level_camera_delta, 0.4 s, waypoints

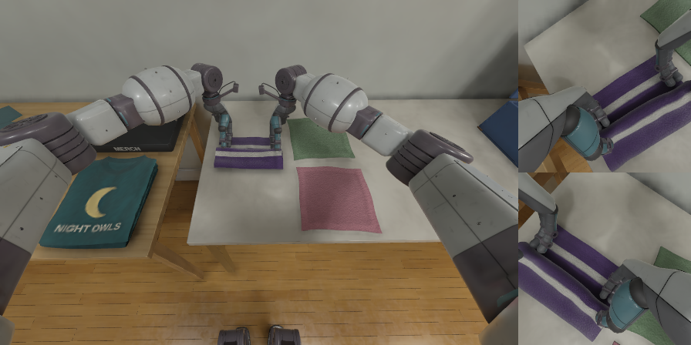R 69 574 546, -4 69 -72, -7 72 69, 27, tips 21 34 153, 30 82 155, 6 82 155. L -139 572 555, 4 70 -71, -7 -71 -70, 26, tips 21 -35 153, 30 -81 155, 6 -81 155. Base. Head 0 54. Camera 624, 0 81 58, 100 0 0

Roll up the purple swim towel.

R514496515510500500505t500498500i500502500m500501500 L487496515510500500505t500502500i500497500m500498500 B500500500 E500501
